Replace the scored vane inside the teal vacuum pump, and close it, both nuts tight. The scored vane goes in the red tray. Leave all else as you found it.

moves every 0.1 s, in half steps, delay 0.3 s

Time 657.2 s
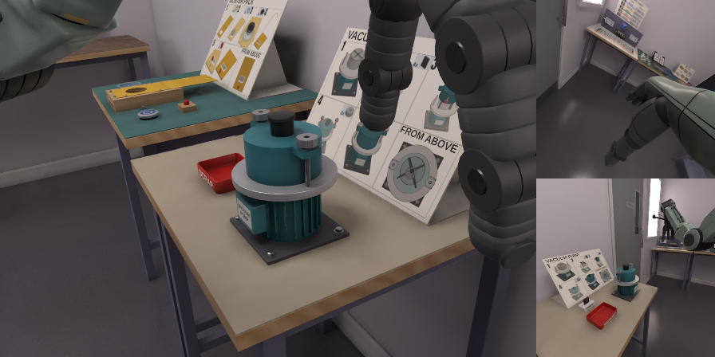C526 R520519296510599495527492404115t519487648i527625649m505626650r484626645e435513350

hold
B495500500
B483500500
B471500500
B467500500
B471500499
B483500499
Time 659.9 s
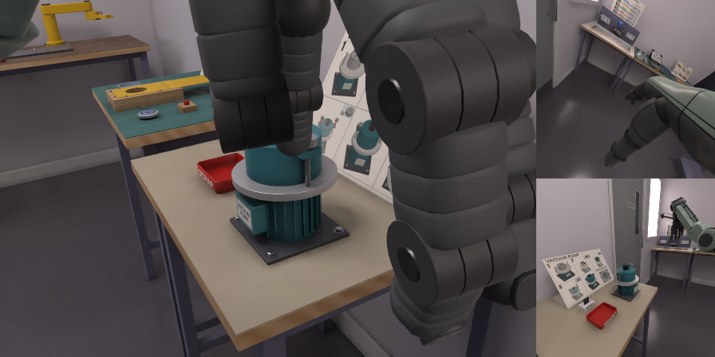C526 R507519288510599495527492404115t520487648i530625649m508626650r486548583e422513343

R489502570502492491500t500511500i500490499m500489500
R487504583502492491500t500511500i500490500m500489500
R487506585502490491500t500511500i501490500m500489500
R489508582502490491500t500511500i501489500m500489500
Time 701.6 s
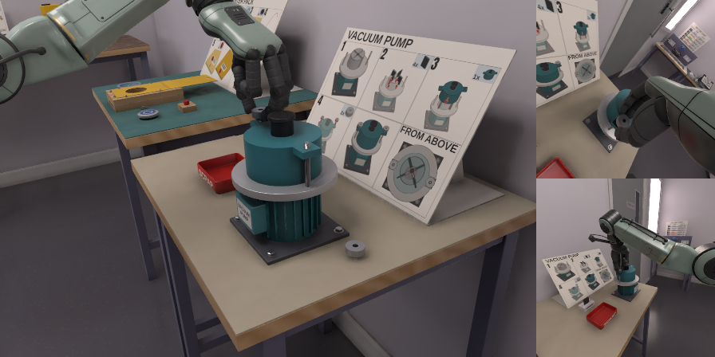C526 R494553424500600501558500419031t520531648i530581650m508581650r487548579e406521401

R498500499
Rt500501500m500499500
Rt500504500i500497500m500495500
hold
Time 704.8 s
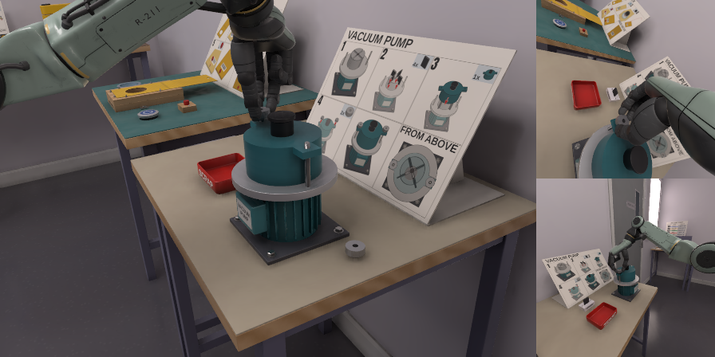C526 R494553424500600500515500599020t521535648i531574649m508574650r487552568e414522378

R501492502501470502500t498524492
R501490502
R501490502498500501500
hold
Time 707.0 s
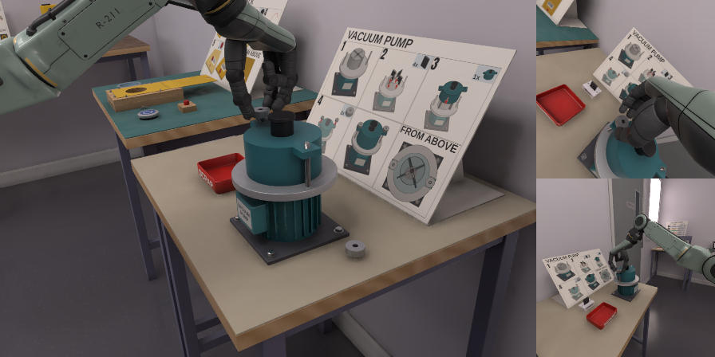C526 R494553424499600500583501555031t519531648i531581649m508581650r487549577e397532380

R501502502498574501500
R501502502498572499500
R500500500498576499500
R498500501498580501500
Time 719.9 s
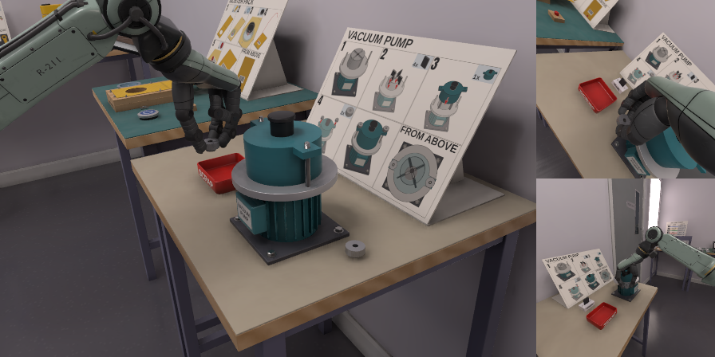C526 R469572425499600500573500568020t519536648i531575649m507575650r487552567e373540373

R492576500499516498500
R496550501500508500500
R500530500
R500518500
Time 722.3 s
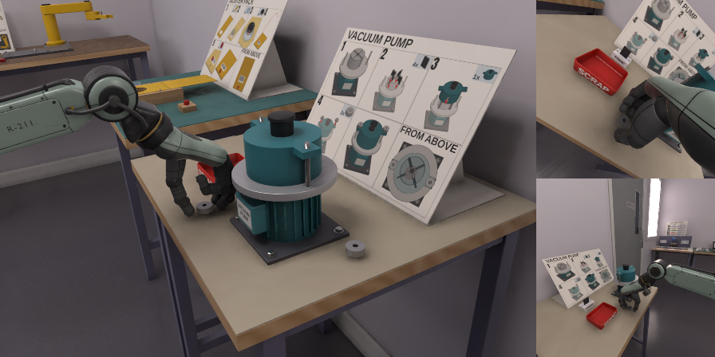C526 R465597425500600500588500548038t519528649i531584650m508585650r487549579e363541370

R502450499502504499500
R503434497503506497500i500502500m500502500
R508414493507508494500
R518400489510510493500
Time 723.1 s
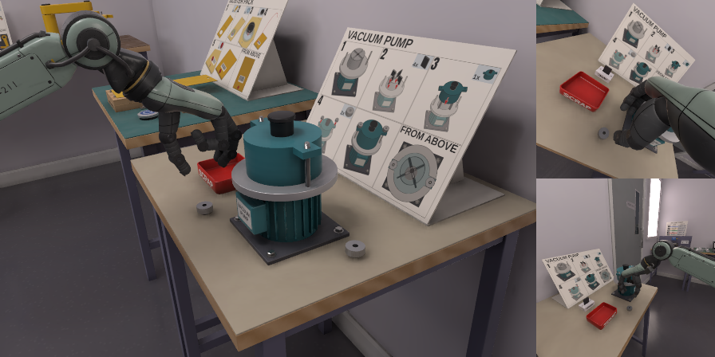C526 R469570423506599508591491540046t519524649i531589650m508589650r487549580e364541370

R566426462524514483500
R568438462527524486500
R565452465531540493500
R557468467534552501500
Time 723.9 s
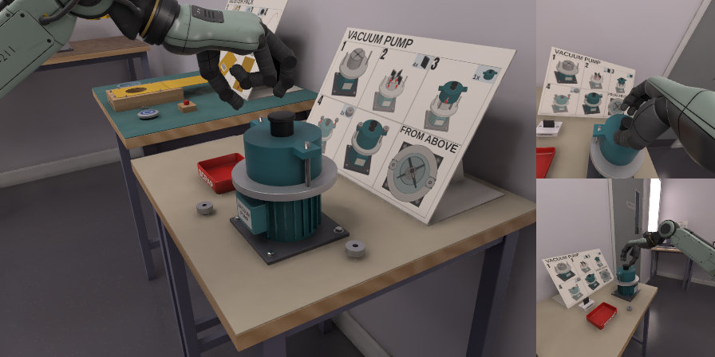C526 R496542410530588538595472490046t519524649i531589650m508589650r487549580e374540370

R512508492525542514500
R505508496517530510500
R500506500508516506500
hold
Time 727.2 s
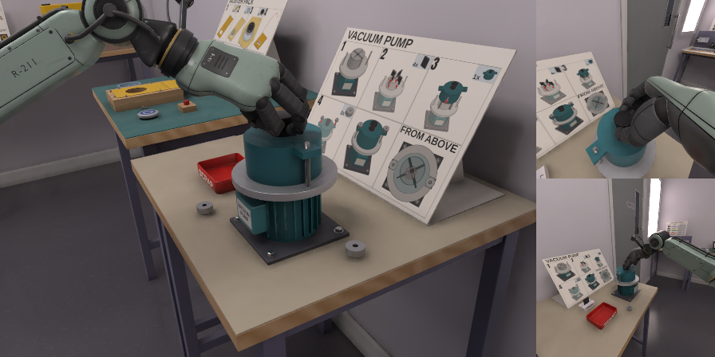C526 R501553407538581545583492444030t519532648i531582650m508579649r487549577e374539372

Rt503525493r500500497
R500498500t503526492i498485496r500501497
R500486500t503529491i497484496m500487495r500501497
R500472500t503532489i497482495m499485494r500501497
R500456500r500501497
R498446499
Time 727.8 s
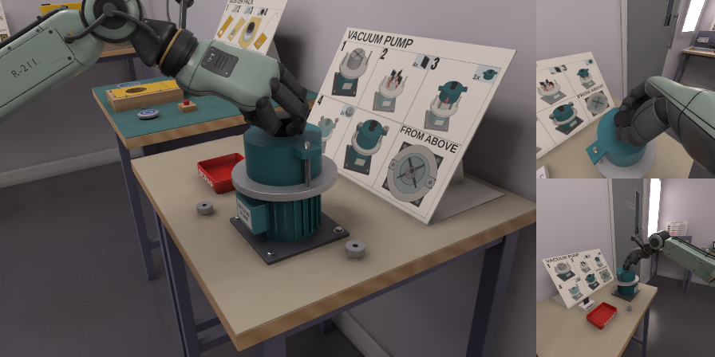C526 R501553407538581545583493444029t519532648i531582650m508579649r487549571e375539372

R498440499t505533488r500501498
R498440501
R497442511498492501500
R494442529496484501500
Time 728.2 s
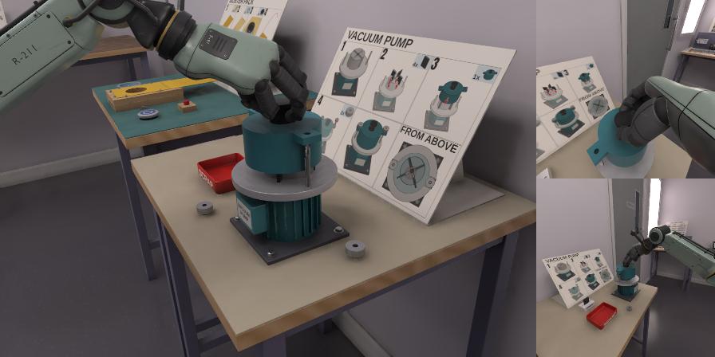C526 R501545407538581545583492444029t517532648i531582650m507579649r487551568e378539373

R490454557496480501500
R484470582497476503500
R479488593497476503500
R480498595498476501500
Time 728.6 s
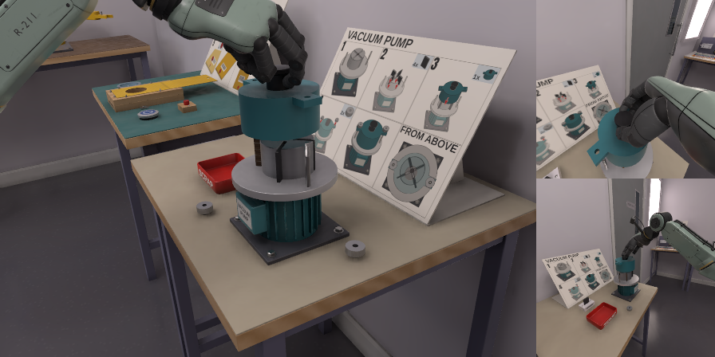C526 R500533412534582546587492451029t518533648i531582650m507579649r487551567e384537376

R479506593499476502500
R481510591501478502500
R482516590500480500500t507532488r500501500
R481522591500478500500
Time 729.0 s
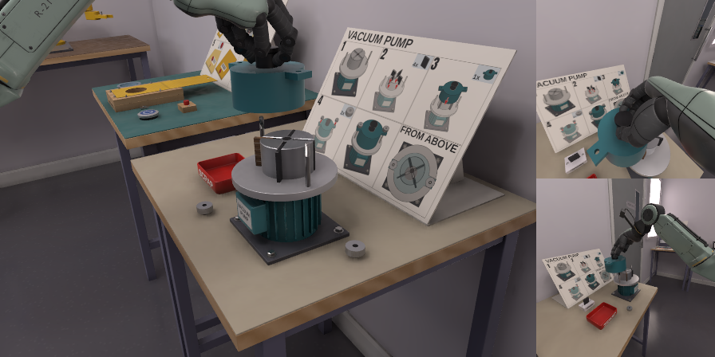C526 R496532433524584550594492468029t518533648i531582650m507579650r487551567e387535381

R481524591502478499500
R482526589502480499500
R481532587502480501500
R483536584504480501500
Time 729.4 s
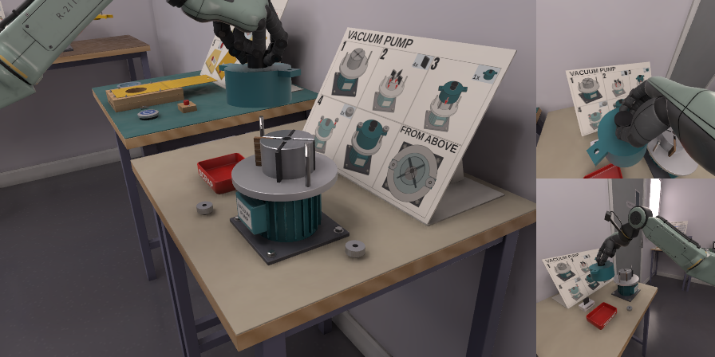C526 R491537454515584552598493484029t519533648i531582650m507579650r487552567e388534386

R484540582504482499500
R484544580504482499500
R484550575504482499500
R485556571504482499500
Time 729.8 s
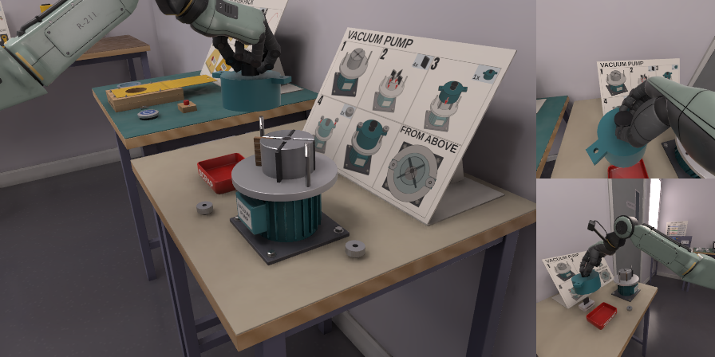C526 R487546474506584555600494499029t519533648i531582650m507579650r487552567e389532392

R487566564504482499500
R489572555506484500500
R491574540506486500500
R495572524504488499500
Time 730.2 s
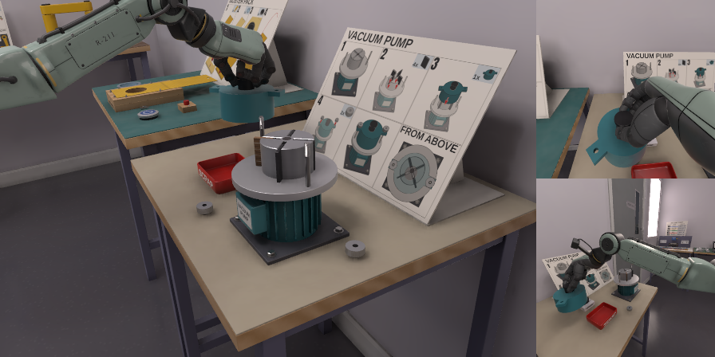C526 R483559491498583556599494513029t519533648i531582650m507579650r487552567e391530396

R499554511504492499500
R500534500
R501520496
R501512496
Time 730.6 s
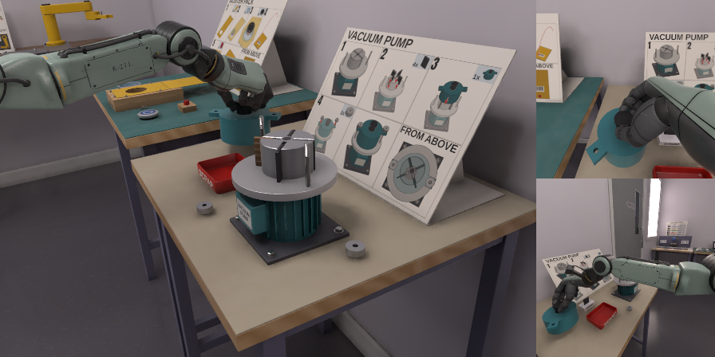C526 R481576500491581558597493524029t519533648i531582650m507579650r487552567e393528399

R501504496
hold
R499498498500500500500
hold
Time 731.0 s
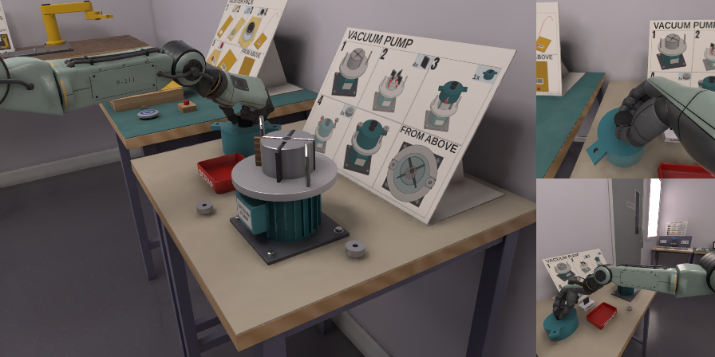C526 R481581500491580559597493524029t519533648i531582650m507579649r487552567e394528399

R500502500t504526492i498485496m500488495
Rt501510498i499494499m500495499
Rt499500500i500501500m500501500
Rt500499500
Ri500501500m500501500
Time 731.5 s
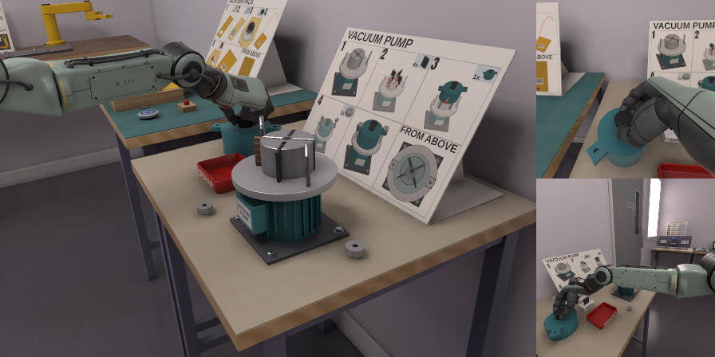C526 R481581500492580559597492524029t519532648i531582650m507579649r487552567e394528399

Rt500500499i500501500m500501500
Rt500498500i500502500m500503500
Rt500494500i500506500m500507500r500499503
Rt501493500i500506499m500508500r500498506
Rt501495500i500504499m501505500r500499506
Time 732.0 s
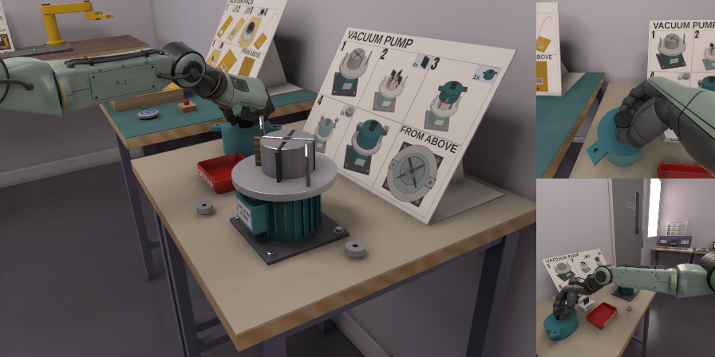C526 R481581500491580559597493524035t519529648i531585650m507582650r487552567e394528399

Ri500500499r500499507
Ri500499500r500499506
Rr500498505
Rr500499503
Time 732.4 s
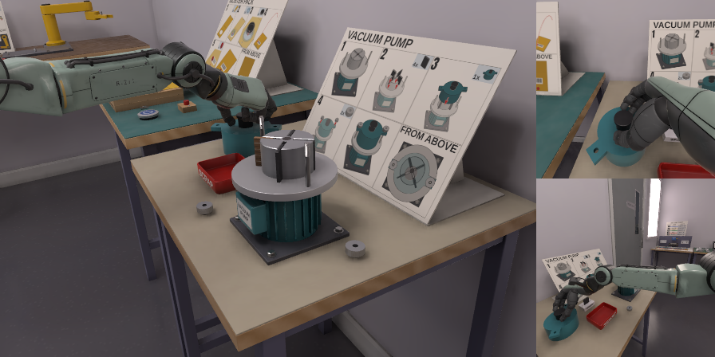C526 R481581500491580559597493524047t519523648i531590649m508589650r487550574e394528399

hold
Rr500500501
hold
R500498500
R500490500
R500480500
R500464500
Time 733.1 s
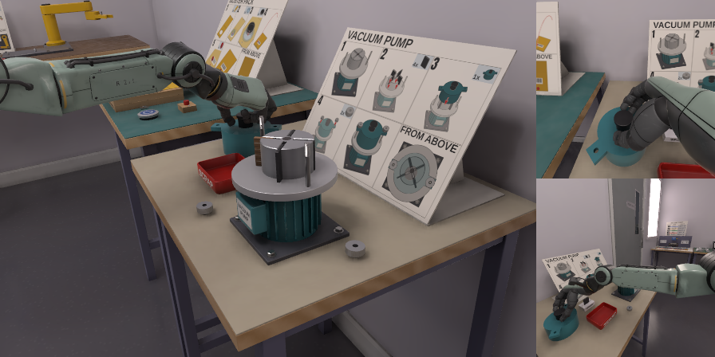C526 R481581500491580559597493524047t519523648i531589650m508589650r487549580e394528399

R499454498
R500458500
R500472500
R500486500
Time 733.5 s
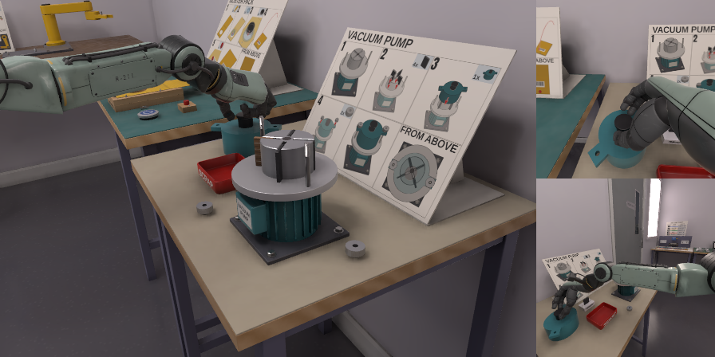C526 R481575500492580559597492524047t519523648i531589650m508589650r487549580e393529399

hold
hold
hold
Rt500497501i499504501m500496498
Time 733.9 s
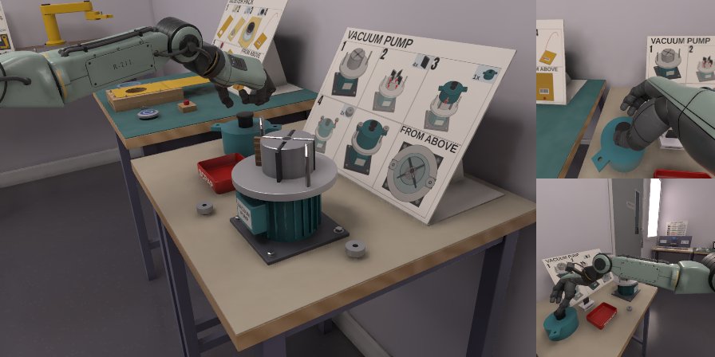C526 R481570500491581559597493524047t519523648i531589650m508589650r487549580e393529399

Rt500487503i496516503m499481487
Rt500475502i495524502m498468466
Rt500470499i493529498m499472454
Rt501477497i493521496m500483460
Rt500487497i497511497m501496474
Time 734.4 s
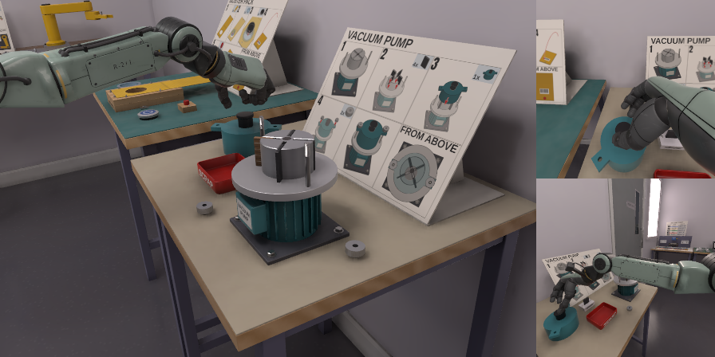C526 R481570500491580559597493524057t519510651i528605653m507569635r487549580e393529399

Ri496503499m501497491
Ri498501499m501500494
R500498500t500502501i498499500
R499486498497498497500t500506501i499496501
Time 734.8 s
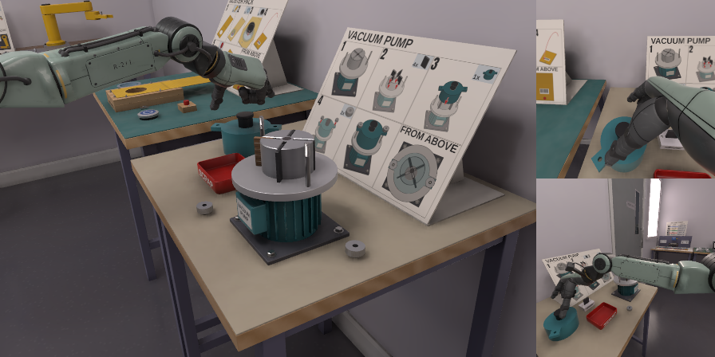C526 R481570500491580559597493524082t520487648i522624649m507553593r487549580e393529399

R500472494493496492500t500509501i499492501m500500499
R501462483492492488500t500511501i500490501
R502458470489490484500t500509500i500490500
R501460462487490483500t500506500i500490500
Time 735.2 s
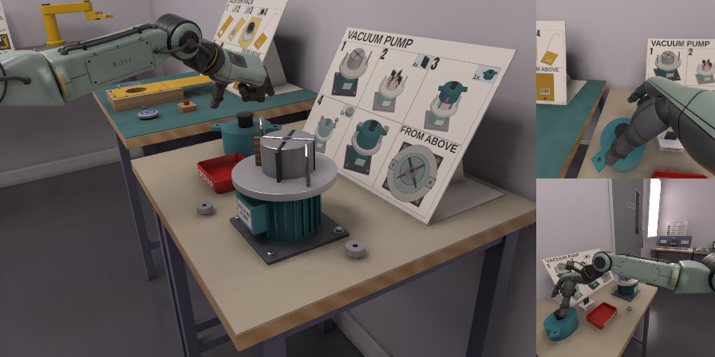C526 R481567499493582557596490526076t520491648i519620650m508553590r487549580e393529399

R502464458487490483500t500504499i500490500
R505472453487490483500t500503498i500489500
R506476450487488483500t500506499i500489500
R504480449487488485500t500509500i500489500
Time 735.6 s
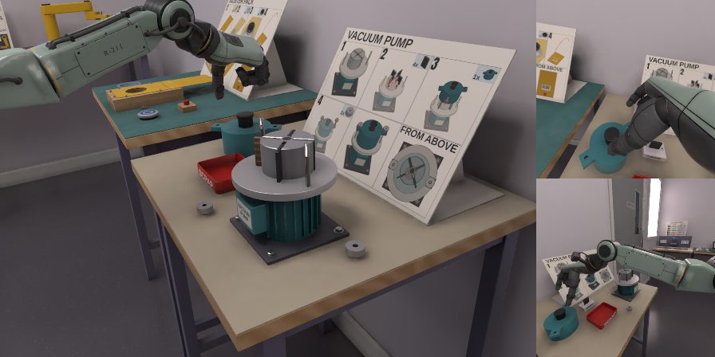C526 R482559491500587549592481534059t520502649i519607650m508553590r487549580e390531395

R505480446487490485500t500510500i500489500
R503482447485490485500t500511500i500489500
R503484447485488485500t500511500i501489500
R503486447485488485500t500511500i501489500
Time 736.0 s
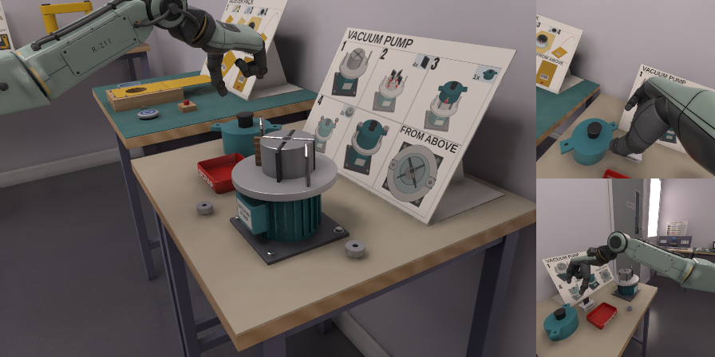C526 R484554479508591540586473544043t520511649i520593650m508553590r487549580e388533390

R505490446486490487500t500510500i501489500
R505490446486490487500t500510500i501490500
R505490446486490487500t500510500i500495500
R505492446486490487500t500511500i500497500
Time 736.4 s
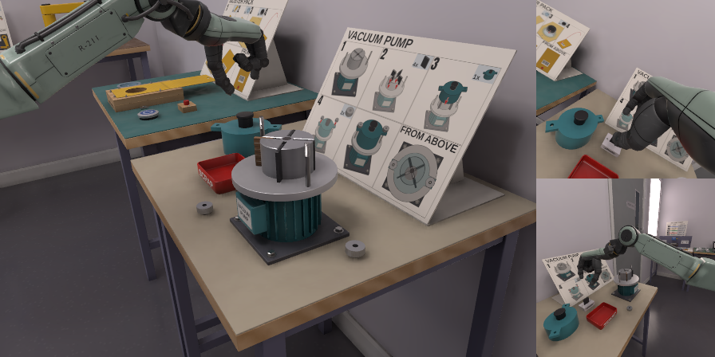C526 R485551467516594531578469554023t520524649i521579650m508553590r487549580e386535385

R505492444484488488500t500504500
R505494444484488488500t500506498i501490498m500500499r500500499
R503496447484490488500t499500500i500499500m499500500r500500501
R505496446485490490500t500503500m500500501r500500501
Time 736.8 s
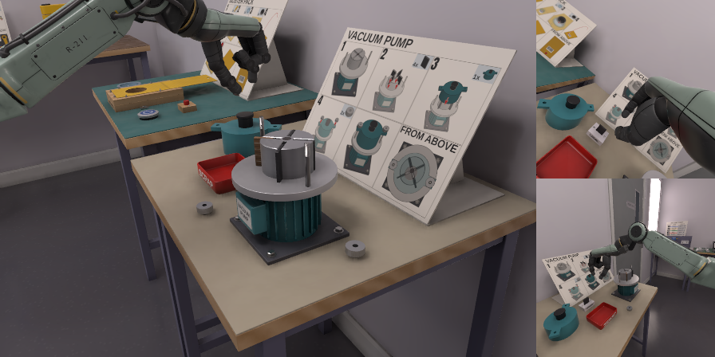C526 R486549454523595523570468564009t520535649i521574650m508553590r487549580e384536381

R505496444483490490500t500502501m500500501r500500501
R505498444482490489500t500504499i500497499m501500500r500500499
R505502444482488489500t501514496i502485495m500500496r500500497
R505502444482488489500t500501500i500501500m500500499r500500499
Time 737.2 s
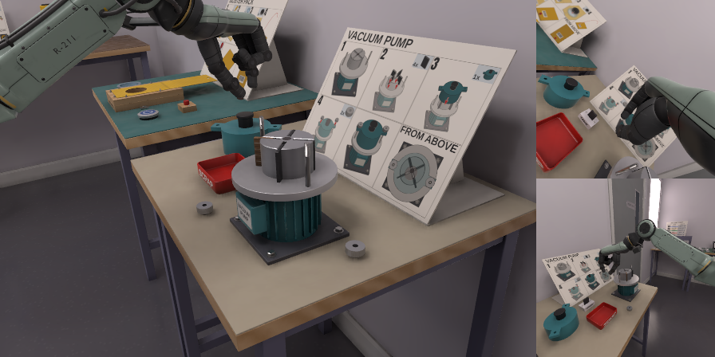C526 R488548441530594513561470573006t520537649i521572650m508553590r487549580e383537378

R503504447480488489500r500500501
R503506447480490489500m500500502
R505508446480490489500
R503514447478488490500
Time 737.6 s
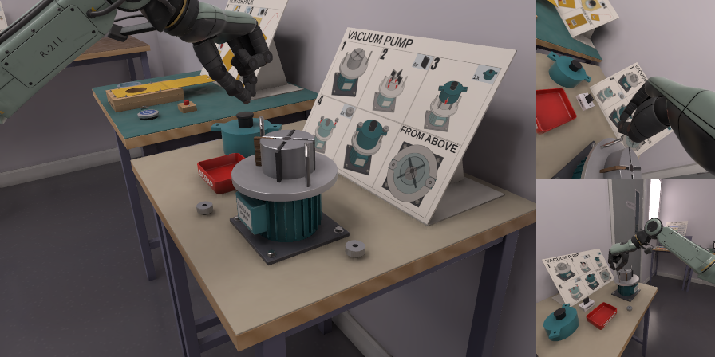C526 R489548429538592504552476582000t520542648i522569649m508553589r487549579e381538375

R504518451476486490500
R502522464479488492500
R500524479481492493500
R500516492488496495500
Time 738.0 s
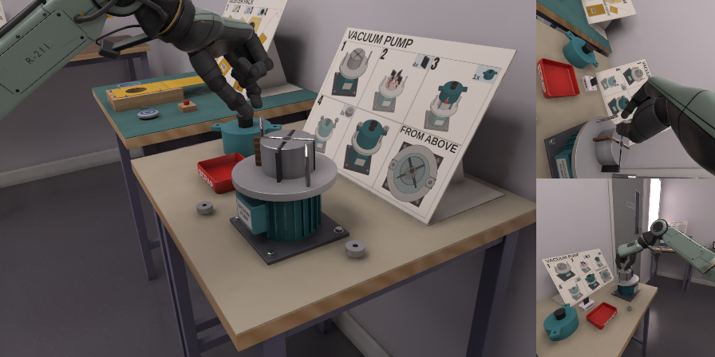C526 R490551416546588493542485590004t520540648i521572650m508553590r487549580e379538372

hold
R500500500
hold
hold
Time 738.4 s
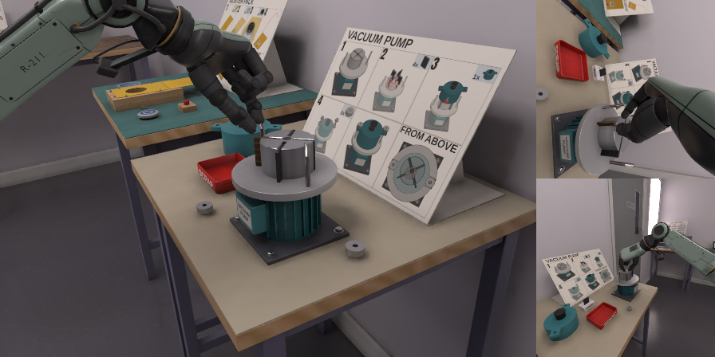C526 R491554413550586487537492592004t520540648i521572650m508553590r487549580e378539372

R500510500500498500500
R499520498
R497526497500498500500
R499528496500498500500
R499522498
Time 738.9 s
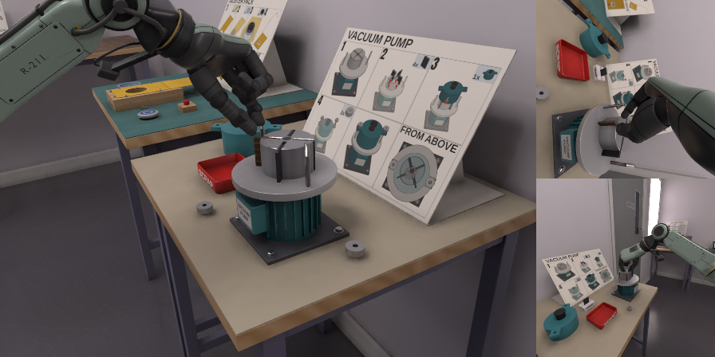C526 R491556413550586488537492593004t520540648i521572650m508553590r487549580e377539372

R500516500
hold
hold
R500500500
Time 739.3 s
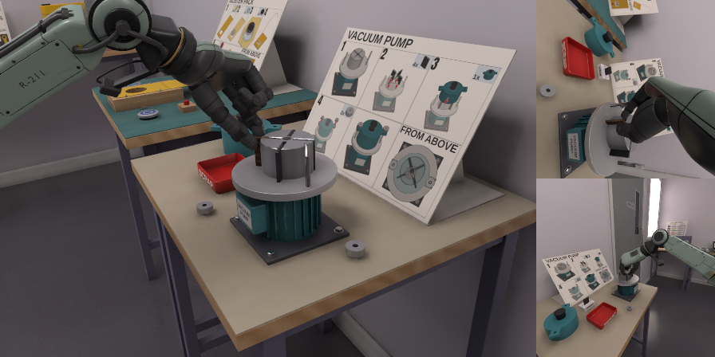C526 R491561413550586488536492593004t520540648i521572650m508553590r487549580e376539371

hold
Rt500501500
Rt500504500i500497500
Rt500505500
Ri500497500
Rt500504500i501496500
Rt500504500
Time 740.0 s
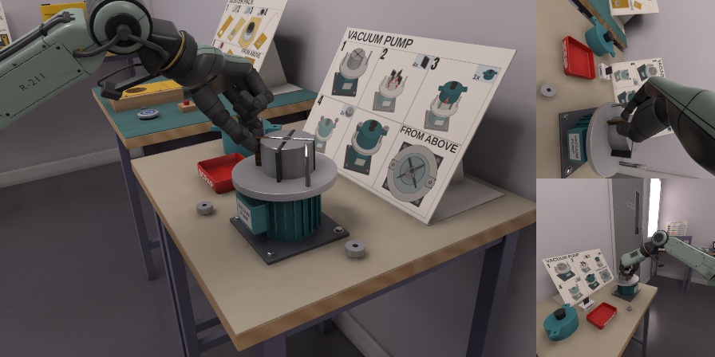C526 R491562413550586488536492593000t520543649i521570650m508553590r487549580e375539371

Rt500504500i501496500
Rt500501500i500499500
Rt500504498i500496498m500500498r500500498
Rt500505498i500495498m500499496r500500496
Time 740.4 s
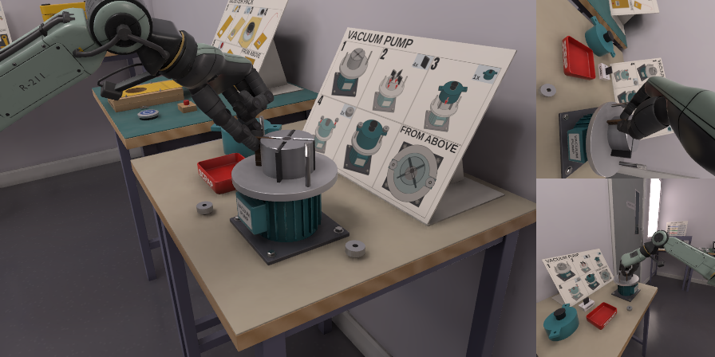C526 R491561413550586488536492593000t520546649i522568650m508553590r487549580e375539371

Rt501507498i501493498
Rm500500496r500500496
Rm500500496r500500497
Ri501494498m500500496r500500497
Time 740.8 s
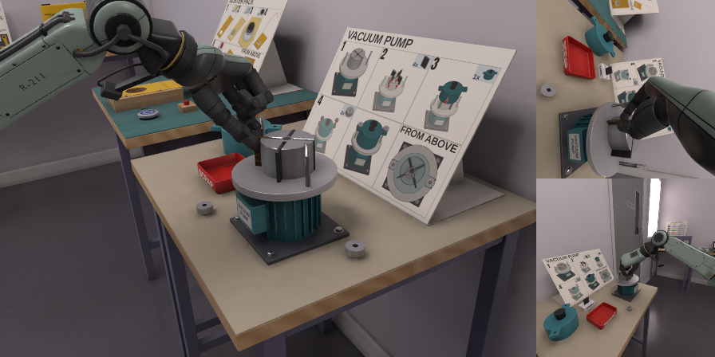C526 R491562413550586488536492593000t520547648i522567650m508552586r487549577e375539371

Rm500500496r500500497
R500498500
R500488500m500500497r500501497
R500474500
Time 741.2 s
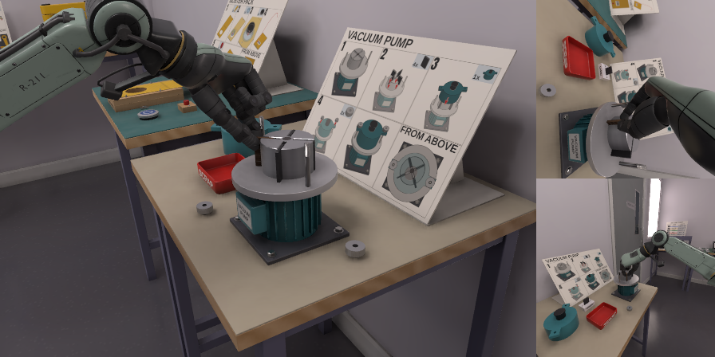C526 R491562413550586488536492593000t520547649i522566650m508552582r487549573e375539371

R500464500m500501498r500501498
R500458500
R500458500
R501456502
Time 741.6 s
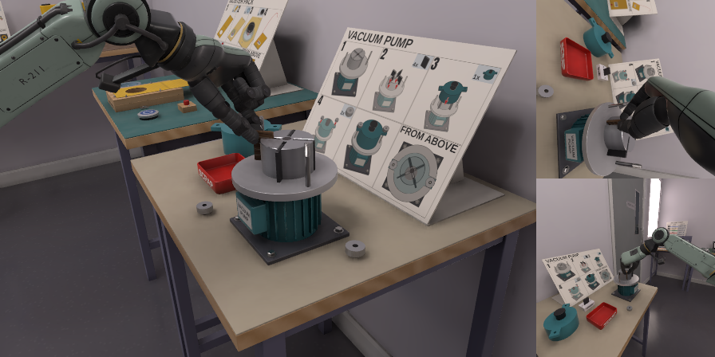C526 R490557413550586488536492593000t520547649i522566650m508553579r487550570e377539371

R495448512
R487442529
R474458562
R462482590
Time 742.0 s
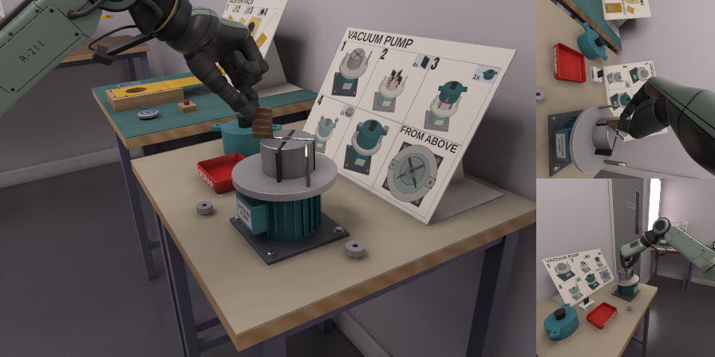C526 R490546414550586488536492593000t520547649i522566650m508553578r487550569e381538373

R455510605
R455532603
R459550595
R462564590
